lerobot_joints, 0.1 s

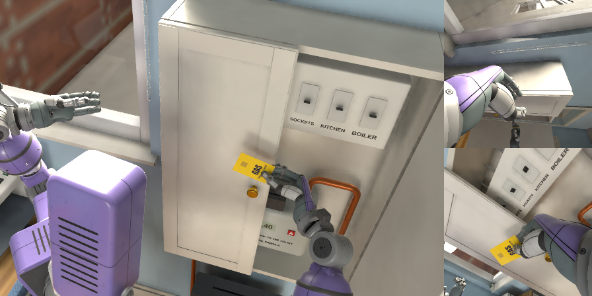R joints 102 18 -41 82 -65 53 -125, 517 98 335, -54 84 0, 84 54 0, 0, tips 18 50 122, 21 61 124, 4 58 126, -15 126 113. L joints 36 69 95 122 102 -99 136, 216 413 431, 70 -62 36, -71 -58 39, 26, tips 15 -26 124, 20 -67 126, 4 -67 125, -13 -67 122. Torso joints 434. Camera 42 -436 1031, 41 63 -66, 87 -49 7
{"right_j1.pos": 102.0, "right_j2.pos": 18.5, "right_j3.pos": -40.9, "right_j4.pos": 81.7, "right_j5.pos": -64.9, "right_j6.pos": 52.6, "right_j7.pos": -125.4, "right_grip.pos": 0, "right_thumb_x.pos": 18.1, "right_thumb_y.pos": 50.3, "right_thumb_z.pos": 121.6, "right_index_x.pos": 21.4, "right_index_y.pos": 61.0, "right_index_z.pos": 124.1, "right_middle_x.pos": 4.3, "right_middle_y.pos": 58.3, "right_middle_z.pos": 125.6, "right_ring_x.pos": -14.8, "right_ring_y.pos": 126.0, "right_ring_z.pos": 113.1, "left_j1.pos": 36.1, "left_j2.pos": 69.4, "left_j3.pos": 94.5, "left_j4.pos": 122.1, "left_j5.pos": 102.2, "left_j6.pos": -99.3, "left_j7.pos": 135.6, "left_grip.pos": 27, "left_thumb_x.pos": 15.2, "left_thumb_y.pos": -26.2, "left_thumb_z.pos": 124.1, "left_index_x.pos": 20.5, "left_index_y.pos": -67.1, "left_index_z.pos": 125.5, "left_middle_x.pos": 4.2, "left_middle_y.pos": -67.2, "left_middle_z.pos": 124.9, "left_ring_x.pos": -12.8, "left_ring_y.pos": -67.4, "left_ring_z.pos": 121.9, "t1.pos": 433.9}

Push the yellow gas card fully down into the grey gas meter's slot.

{"right_j1.pos": 103.1, "right_j2.pos": 12.8, "right_j3.pos": -39.3, "right_j4.pos": 68.6, "right_j5.pos": -61.6, "right_j6.pos": 58.8, "right_j7.pos": -136.1, "right_grip.pos": 0, "right_thumb_x.pos": 21.0, "right_thumb_y.pos": 71.3, "right_thumb_z.pos": 110.1, "right_index_x.pos": 20.4, "right_index_y.pos": 45.8, "right_index_z.pos": 118.0, "right_middle_x.pos": 4.7, "right_middle_y.pos": 49.3, "right_middle_z.pos": 121.4, "right_ring_x.pos": -14.7, "right_ring_y.pos": 126.6, "right_ring_z.pos": 112.8, "left_j1.pos": 36.2, "left_j2.pos": 69.1, "left_j3.pos": 94.7, "left_j4.pos": 122.1, "left_j5.pos": 102.2, "left_j6.pos": -99.3, "left_j7.pos": 135.7, "left_grip.pos": 27, "left_thumb_x.pos": 15.2, "left_thumb_y.pos": -26.5, "left_thumb_z.pos": 123.9, "left_index_x.pos": 20.3, "left_index_y.pos": -66.6, "left_index_z.pos": 125.4, "left_middle_x.pos": 4.3, "left_middle_y.pos": -67.2, "left_middle_z.pos": 124.9, "left_ring_x.pos": -12.6, "left_ring_y.pos": -66.8, "left_ring_z.pos": 121.2, "t1.pos": 433.9}
